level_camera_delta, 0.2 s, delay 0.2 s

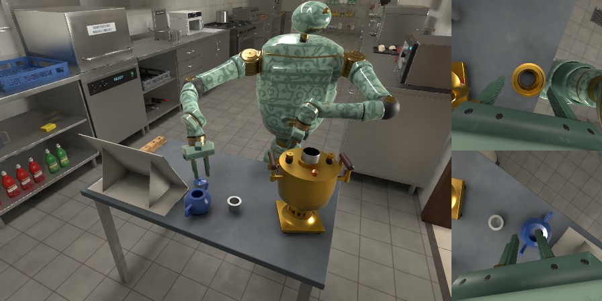R -87 608 814, 13 95 -27, -91 0 -41, 34. L 288 627 1039, -29 95 9, 29 0 96, 87. Base. Camera 788, 0 52 85, 100 0 0

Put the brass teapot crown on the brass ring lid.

R478538505495480498500 L496551516498508494500 B500500500
